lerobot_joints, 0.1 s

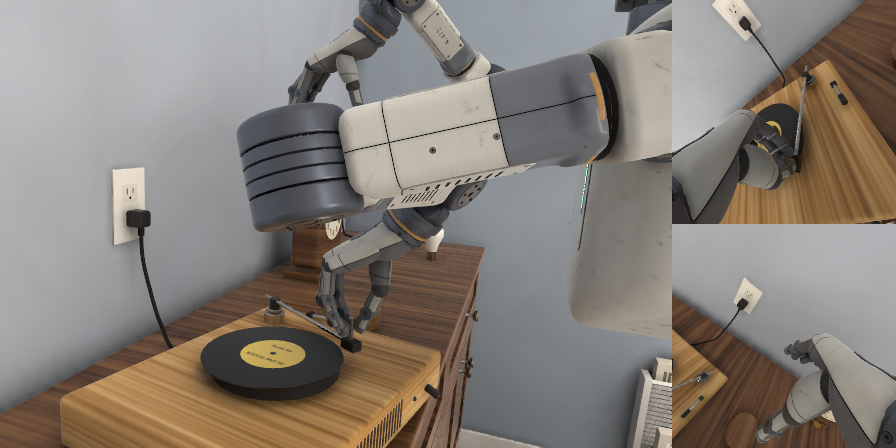R joints 96 54 -61 109 -106 98 -131, 464 -196 372, 0 0 -100, 100 0 0, 96, tips 15 -12 123, 21 106 124, 4 106 125, -13 107 122, -28 104 102. L joints 75 21 -100 130 34 -102 108, 339 3 120, 1 1 -100, -100 0 -1, 2, tips 16 -38 124, 21 -56 125, 4 -54 124, -12 -50 122, -28 -53 109. Torso joints 547. Camera 159 615 367, 32 -93 -19, -94 -33 6
{"right_j1.pos": 95.8, "right_j2.pos": 53.9, "right_j3.pos": -60.8, "right_j4.pos": 108.6, "right_j5.pos": -106.0, "right_j6.pos": 98.3, "right_j7.pos": -131.1, "right_grip.pos": 100, "right_thumb_x.pos": 14.9, "right_thumb_y.pos": -12.0, "right_thumb_z.pos": 123.1, "right_index_x.pos": 21.1, "right_index_y.pos": 105.6, "right_index_z.pos": 124.2, "right_middle_x.pos": 3.9, "right_middle_y.pos": 106.3, "right_middle_z.pos": 125.3, "right_ring_x.pos": -12.6, "right_ring_y.pos": 106.7, "right_ring_z.pos": 121.6, "right_little_x.pos": -28.1, "right_little_y.pos": 104.4, "right_little_z.pos": 102.2, "left_j1.pos": 74.6, "left_j2.pos": 21.1, "left_j3.pos": -99.7, "left_j4.pos": 130.5, "left_j5.pos": 34.2, "left_j6.pos": -101.6, "left_j7.pos": 107.7, "left_grip.pos": 2, "left_thumb_x.pos": 15.5, "left_thumb_y.pos": -38.0, "left_thumb_z.pos": 123.8, "left_index_x.pos": 20.7, "left_index_y.pos": -56.0, "left_index_z.pos": 124.8, "left_middle_x.pos": 4.1, "left_middle_y.pos": -54.2, "left_middle_z.pos": 124.5, "left_ring_x.pos": -12.4, "left_ring_y.pos": -50.5, "left_ring_z.pos": 121.9, "left_little_x.pos": -27.7, "left_little_y.pos": -52.5, "left_little_z.pos": 109.4, "t1.pos": 547.4}

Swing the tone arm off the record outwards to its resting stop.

{"right_j1.pos": 95.7, "right_j2.pos": 53.9, "right_j3.pos": -60.8, "right_j4.pos": 108.6, "right_j5.pos": -106.0, "right_j6.pos": 98.3, "right_j7.pos": -131.1, "right_grip.pos": 100, "right_thumb_x.pos": 14.9, "right_thumb_y.pos": -12.0, "right_thumb_z.pos": 123.1, "right_index_x.pos": 21.1, "right_index_y.pos": 105.6, "right_index_z.pos": 124.3, "right_middle_x.pos": 3.9, "right_middle_y.pos": 106.3, "right_middle_z.pos": 125.3, "right_ring_x.pos": -12.6, "right_ring_y.pos": 106.7, "right_ring_z.pos": 121.6, "right_little_x.pos": -28.1, "right_little_y.pos": 104.3, "right_little_z.pos": 102.2, "left_j1.pos": 74.1, "left_j2.pos": 14.6, "left_j3.pos": -99.9, "left_j4.pos": 128.3, "left_j5.pos": 35.2, "left_j6.pos": -104.7, "left_j7.pos": 110.9, "left_grip.pos": 0, "left_thumb_x.pos": 15.6, "left_thumb_y.pos": -39.1, "left_thumb_z.pos": 123.3, "left_index_x.pos": 20.6, "left_index_y.pos": -53.7, "left_index_z.pos": 124.4, "left_middle_x.pos": 4.1, "left_middle_y.pos": -53.9, "left_middle_z.pos": 124.4, "left_ring_x.pos": -12.4, "left_ring_y.pos": -49.5, "left_ring_z.pos": 121.9, "left_little_x.pos": -27.7, "left_little_y.pos": -52.0, "left_little_z.pos": 109.4, "t1.pos": 547.7}
